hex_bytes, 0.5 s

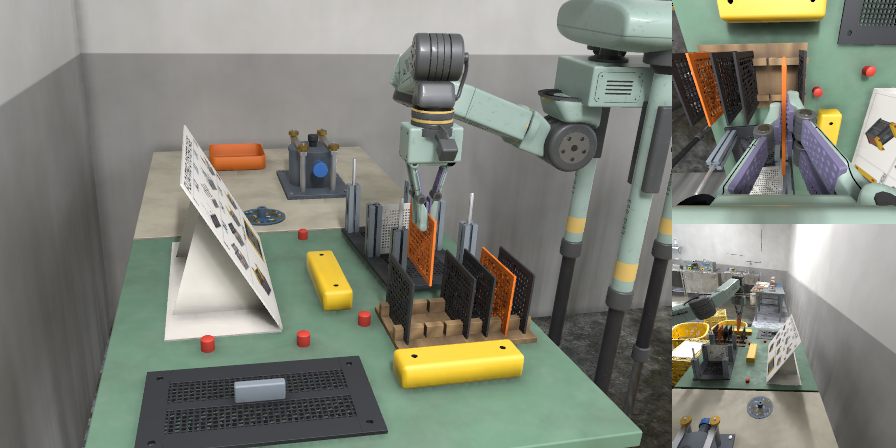R 149 342 949, 0 100 0, -98 0 -19, 3. Base. Camera 549, 1 35 94, 100 -2 0

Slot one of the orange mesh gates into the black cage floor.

6497D839C7F27F3981FFF800800800
